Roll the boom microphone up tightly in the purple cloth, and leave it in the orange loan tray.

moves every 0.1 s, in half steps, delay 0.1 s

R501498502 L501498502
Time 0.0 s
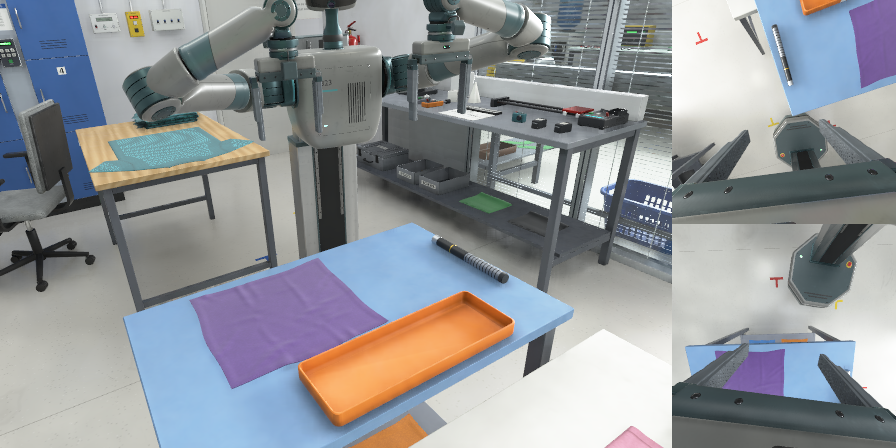C525 R472562513500600500594500535128e397533509 L562559531500600500406500465128e630518575

B501498500
B503492501
B505483503
R496500500 L496500500 B508475505
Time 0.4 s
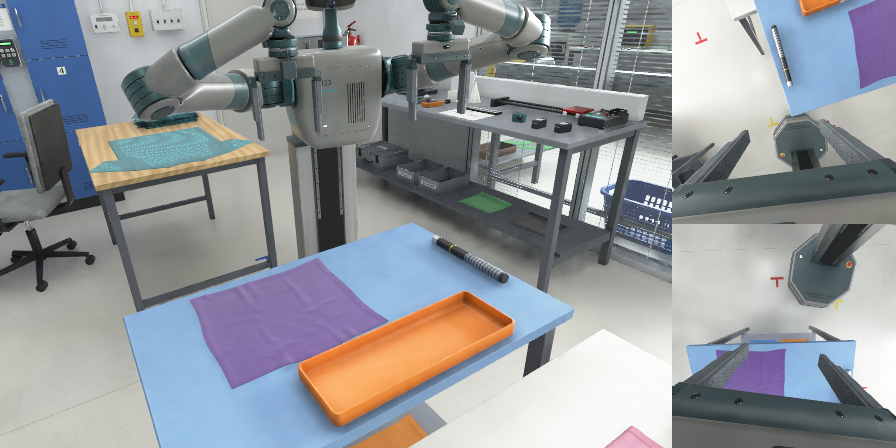C525 R471562512500600500593500536128e396533508 L562559530500600500407500464128e629518574

B511468506
B514460507
B515454508
B517449509
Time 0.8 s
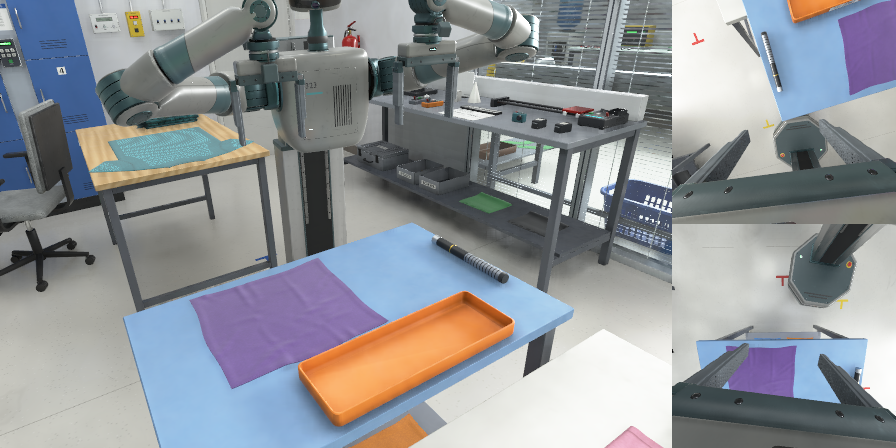C525 R461562501500600500593500537128e387533497 L551559521500600500407500463128e619518567

B519444510
B521440510
B521437511
B522435511
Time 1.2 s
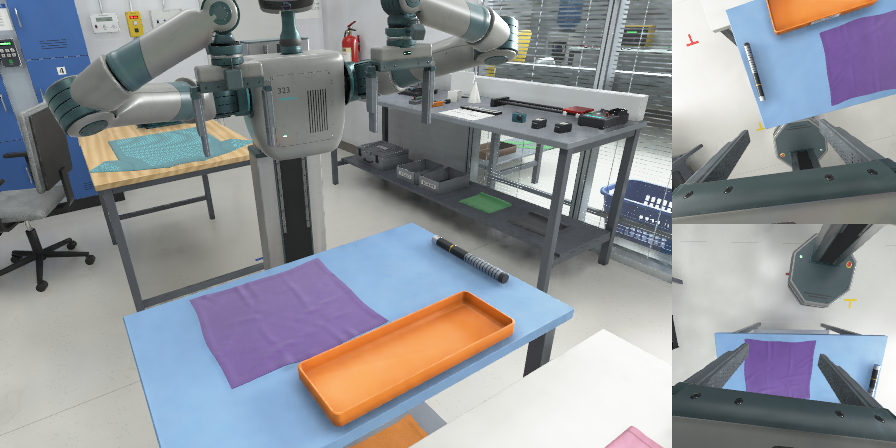C525 R442562480500600500591500541128e367533472 L532559503500600500409500459128e596518551

B522434512
B522435512
B522437511
B521439510
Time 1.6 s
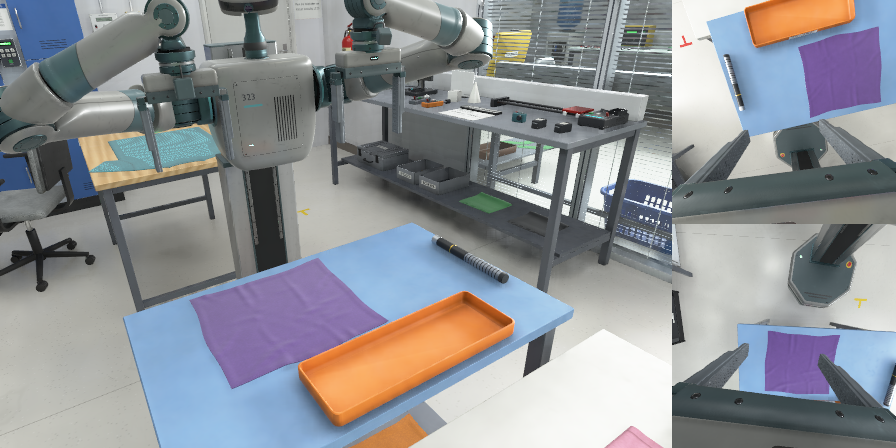C525 R427562462500600500590500544128e354533454 L515559487500600500410500456128e581518539

B519442510
B518446510
B517451509
B514458507
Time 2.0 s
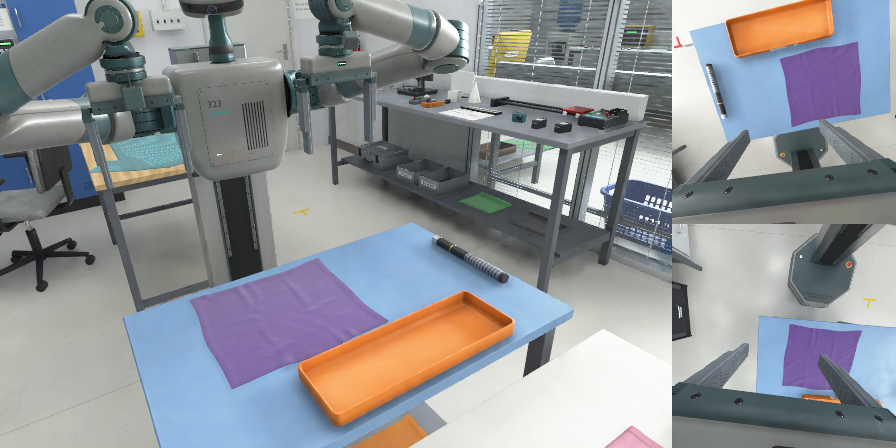C525 R410562441500600500589500547128e337533428 L498559469500600500411500453128e560518521

B512465506
B510472505
B507479504
B504487502
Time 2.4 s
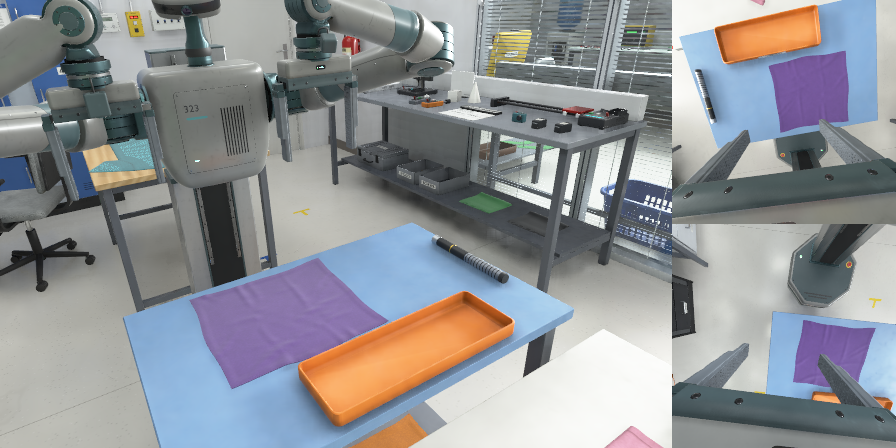C525 R403562431500600500588500548128e330533417 L490559461500600501412500452128e551518514

hold
hold
hold
hold
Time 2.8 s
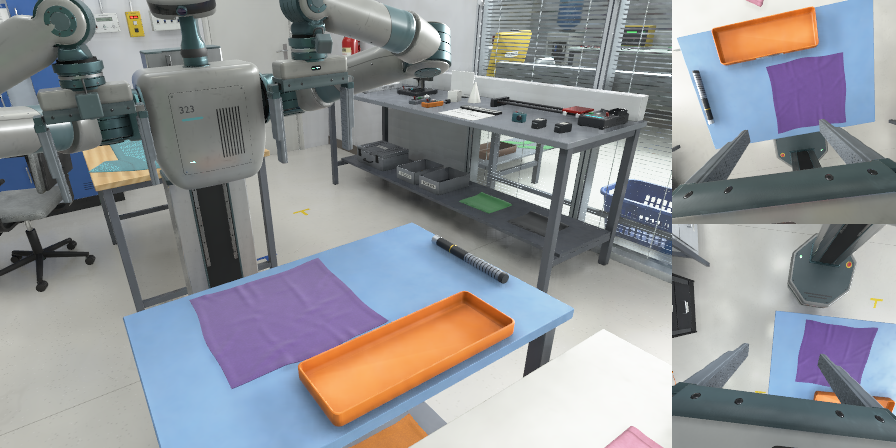C525 R403562431500600500588500548128e329533416 L490559460500600500412500452128e551518513

hold
hold
hold
hold
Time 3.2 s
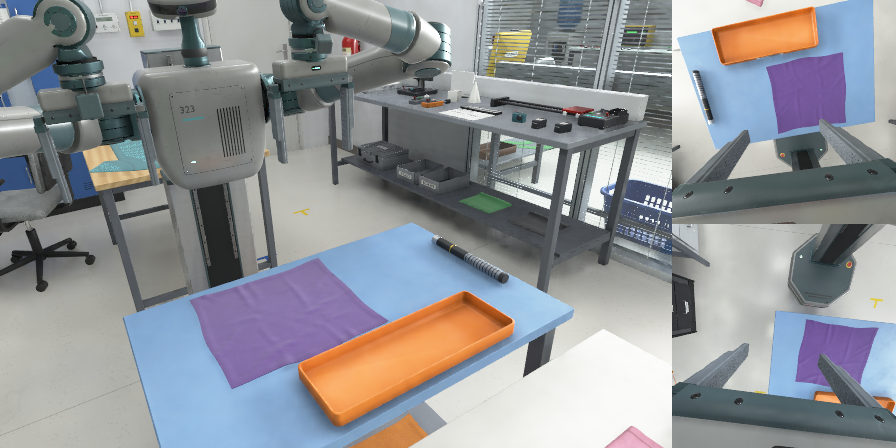C525 R402562430500600500588500548128e329533416 L489559460500600500412500452128e550518513

hold
R503498501
R510500498502500499500
R524504490504500498500
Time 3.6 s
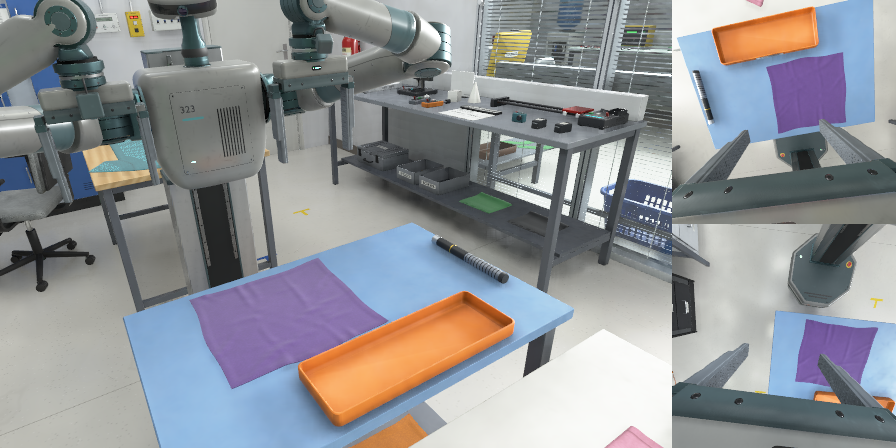C525 R403562430500600500588500548128e329533416 L490559460500600500412500452128e550518513

R543508479507498497500e527506491
R565514468509498496500e540506487
R582522457511498495500e555504486
R597532446510500493500e565510484
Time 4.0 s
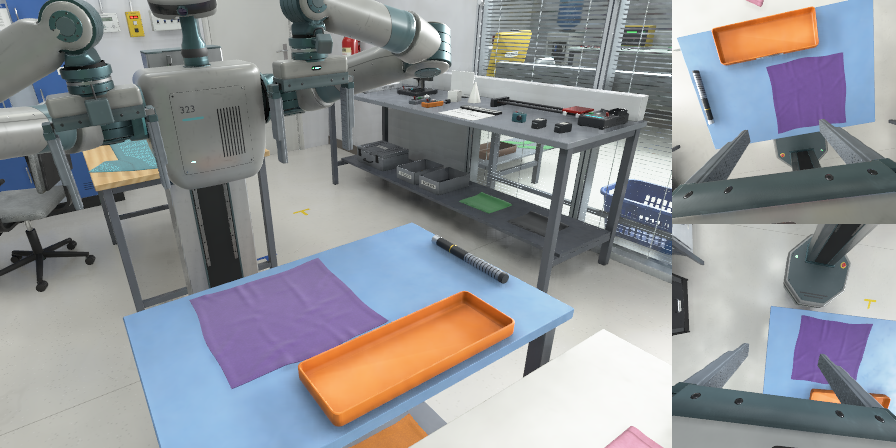C525 R410564426502600505587496549128e333534414 L490559460500600500412500452128e550518513

R606542433508500494500e574508484
R613554422507500495500e583510485
R616564414504502494500e590512486
R613576407e589516489
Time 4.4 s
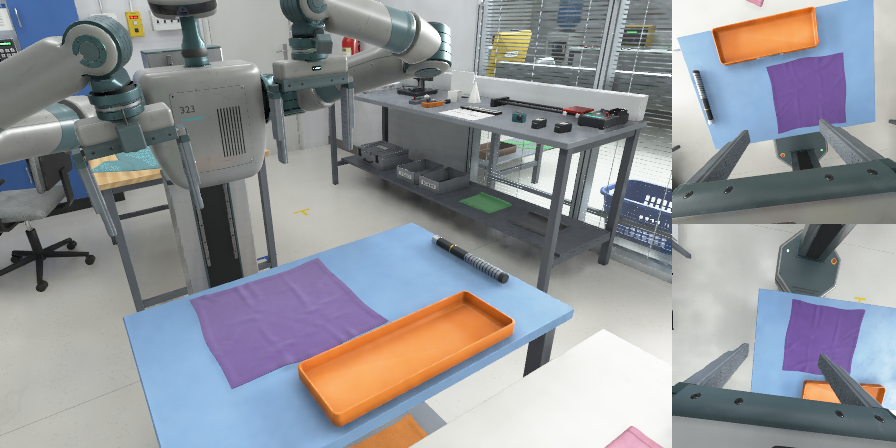C525 R427571414504599511587491548128e344535412 L490559460500600500412500452128e550518513

R606584401497502497500e592518492
R594590399493502499500e591518494
R581592399490500502500e586522498
R567588402486500504500e585518501
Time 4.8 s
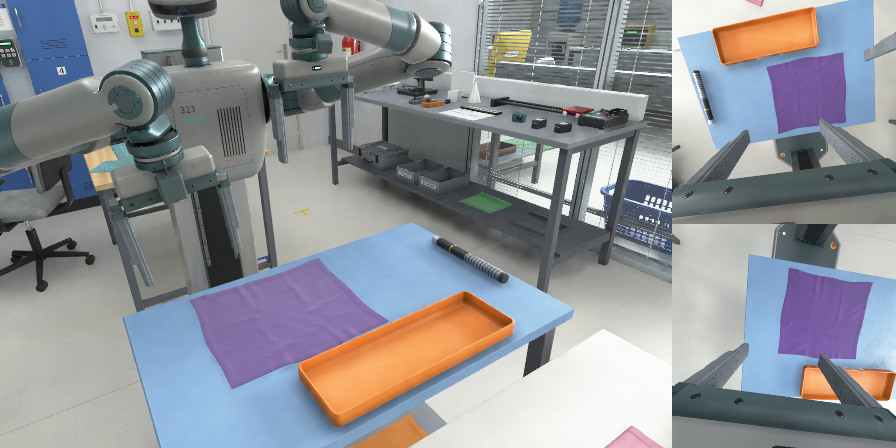C525 R446587396504599511587491548128e362538410 L490559460500600500412500452128e550518513

R553582410484500504500e575518503
R542570419484500504500e563512506
R530558433484498504500
R519544448486498504500
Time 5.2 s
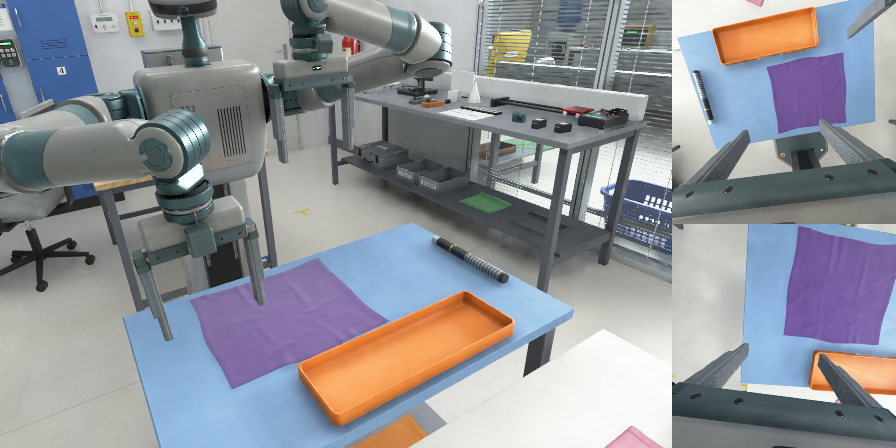C525 R453599383501600505588496548128e371540410 L490559460500600500412500452128e550518513

R511530465
R505516481
hold
hold
